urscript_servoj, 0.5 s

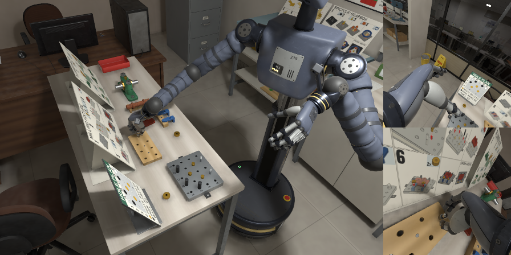R joints 34 36 -31 73 8 -91 89, 581 -454 53, 0 0 -100, 22 -97 0, 29, tips 15 25 124, 23 69 126, 6 69 125, -10 40 66, -21 39 60. L joints 43 42 -18 137 40 -90 102, 518 165 436, 46 -69 -56, -84 -55 -1, 96, tips 15 12 123, 21 -106 124, 4 -106 125, -13 -107 122, -28 -104 102. Torso joints 821. Camera 1145 386 995, -56 -48 -68, -68 74 3
servoj([0.5983, 0.6319, -0.5425, 1.2684, 0.1458, -1.5875, 1.5559]) # right
rq_move(178) # right
set_thumb([0.015, 0.025, 0.124]) # right
set_index([0.023, 0.069, 0.126]) # right
set_middle([0.006, 0.069, 0.125]) # right
set_ring([-0.010, 0.040, 0.066]) # right
set_little([-0.021, 0.039, 0.060]) # right
servoj([0.7565, 0.7392, -0.3092, 2.3860, 0.6995, -1.5770, 1.7845]) # left
rq_move(0) # left
set_thumb([0.015, 0.012, 0.123]) # left
set_index([0.021, -0.106, 0.124]) # left
set_middle([0.004, -0.106, 0.125]) # left
set_ring([-0.013, -0.107, 0.122]) # left
set_little([-0.028, -0.104, 0.102]) # left
set_torso([0.821])

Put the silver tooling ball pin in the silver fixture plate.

servoj([0.5955, 0.6287, -0.5695, 1.2385, 0.1472, -1.5517, 1.5813]) # right
set_index([0.023, 0.068, 0.125]) # right
set_little([-0.022, 0.039, 0.059]) # right
